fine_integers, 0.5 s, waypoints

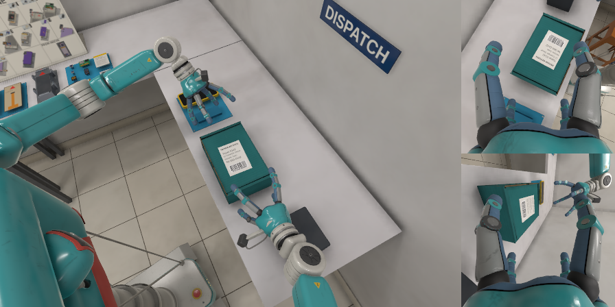R 514 -36 169, 18 93 -31, 74 9 67, 126, tips 0 -73 123, 73 0 123, 0 73 123, -73 0 123. L 571 252 186, 17 -65 -74, -55 -68 48, 126, tips 0 72 123, 73 0 123, 0 -73 123, -73 0 123. Base. Camera 345 -222 792, 25 44 -86, 81 -58 -6
51382,-3605,16853,-10756,-20314,-15879,12610,0,-7289,12331,7273,0,12288,0,7277,12310,-7302,0,12303,57096,25177,18569,23724,-6495,4697,12610,0,7225,12347,7294,0,12290,0,-7266,12296,-7283,0,12303,0,0,0

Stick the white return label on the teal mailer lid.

51398,-3624,16827,-10759,-20312,-15877,12610,0,-7278,12336,7272,0,12291,0,7290,12283,-7295,0,12309,57213,26480,19210,23730,-6491,4685,12610,0,7276,12319,7296,0,12295,0,-7240,12275,-7259,0,12276,-1,0,-1
